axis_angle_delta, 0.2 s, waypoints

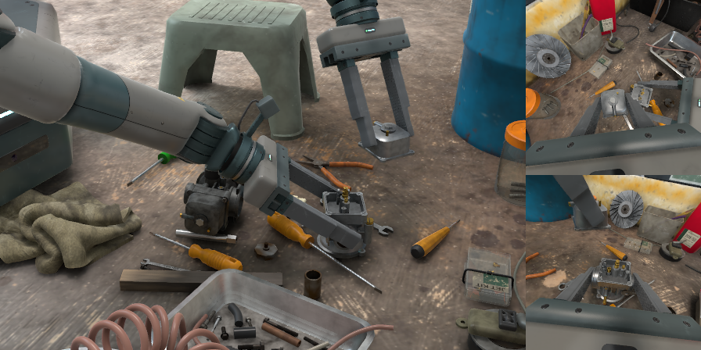R 756 186 45, 73 42 -54, 50 -87 0, 88. L 776 269 155, 47 -29 -83, -53 -85 0, 55. Camera 1064 -588 590, -44 75 -50, 86 51 1

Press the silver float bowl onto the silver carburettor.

right position: 0.0 0.0 0.0; rotation: 0.49 0.87 0.06 0.1; gripper: 8.0
left position: -1.0 -3.4 0.0; rotation: 0.00 0.00 -1.00 17.8; gripper: 4.6
